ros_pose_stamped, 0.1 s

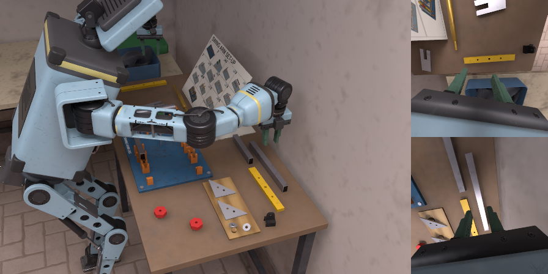R 654 -320 128, 0 1 -100, 100 4 0, 34. L 389 389 179, -1 0 -100, -97 26 1, 54. Base. Camera 33 -1387 1036, 27 76 -60, 95 -32 2
right_pose: {position: {x: 0.6545, y: -0.3199, z: 0.1278}, orientation: {x: -0.693, y: -0.721, z: -0.003, w: 0.004}}
right_gripper: {position: 0.0336}
left_pose: {position: {x: 0.3892, y: 0.3889, z: 0.1789}, orientation: {x: 0.609, y: -0.793, z: -0.002, w: 0.002}}
left_gripper: {position: 0.0542}
base: {forward: 0.0000, left: 0.0000, turn_left: 0.000}

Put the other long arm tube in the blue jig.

right_pose: {position: {x: 0.6545, y: -0.3199, z: 0.1188}, orientation: {x: -0.693, y: -0.721, z: -0.003, w: 0.004}}
left_pose: {position: {x: 0.3891, y: 0.3890, z: 0.1789}, orientation: {x: 0.609, y: -0.793, z: -0.002, w: 0.002}}
base: {forward: -0.0002, left: 0.0000, turn_left: 0.000}
